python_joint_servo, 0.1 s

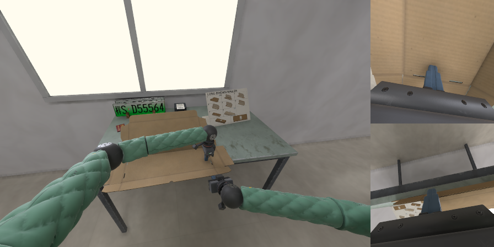R joints 26 61 -66 136 -8 -70 79, 581 -235 872, 81 3 -58, -4 100 0, 0. L joints 69 5 -87 84 69 -88 -12, 719 -230 875, 0 0 -100, 100 1 0, 0. Torso joints 758. Base. Camera 148 -16 1537, 83 -11 -55, -14 -99 0
right.servo_j([0.460, 1.061, -1.160, 2.379, -0.132, -1.227, 1.387])
right.gripper.move(0.000)
left.servo_j([1.202, 0.090, -1.519, 1.458, 1.201, -1.542, -0.201])
left.gripper.move(0.000)
torso.move(0.758)
base.move(0.000, 0.000, 0.000)

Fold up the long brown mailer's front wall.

right.servo_j([0.501, 1.058, -1.132, 2.392, -0.072, -1.246, 1.354])
left.servo_j([1.192, 0.090, -1.527, 1.453, 1.192, -1.530, -0.204])
